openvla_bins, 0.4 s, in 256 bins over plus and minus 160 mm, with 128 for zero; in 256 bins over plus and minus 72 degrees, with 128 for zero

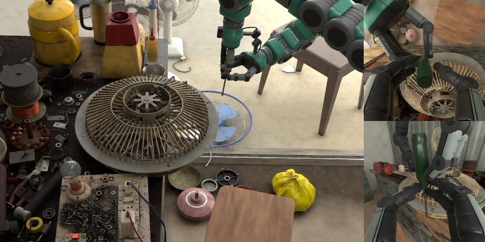R 141 -144 1641, -77 40 -49, -63 -56 53, 8, tips 0 -14 145, 12 14 146, -12 7 146. L 138 -170 1609, -5 72 70, -2 70 -72, 32, tips 0 26 145, 12 -24 146, -12 -24 147. Camera 1163, 3 -74 -67

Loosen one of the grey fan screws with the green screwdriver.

128 128 128 128 128 128 0 128 128 128 128 128 128 128 128 128 128 128 129 128 128 128 50 128 125 128 128 132 128 128 133 128
